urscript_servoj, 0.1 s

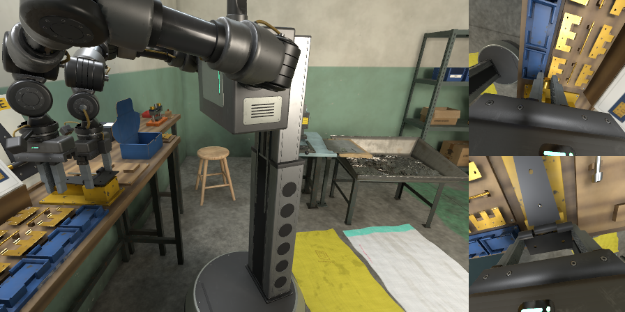R joints 102 -6 -115 89 -63 13 30, 490 21 71, 0 0 -100, -42 -91 0, 90. L joints 106 15 -116 90 -68 15 49, 563 144 112, 0 0 -100, 91 -42 0, 15. Torso joints 748. Base. Camera 371 782 396, -35 -86 -37, -93 37 0
servoj([1.7836, -0.1023, -2.0135, 1.5506, -1.1051, 0.2197, 0.5206]) # right
rq_move(47) # right
servoj([1.8479, 0.2619, -2.0323, 1.5646, -1.1819, 0.2686, 0.8600]) # left
rq_move(220) # left
set_torso([0.748])
set_base([0.000, 0.000, 0.0000])

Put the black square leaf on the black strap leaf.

servoj([1.7678, -0.1053, -2.0221, 1.5424, -1.0985, 0.2077, 0.5158]) # right
rq_move(70) # right
rq_move(255) # left
set_base([0.000, 0.000, -0.0003])
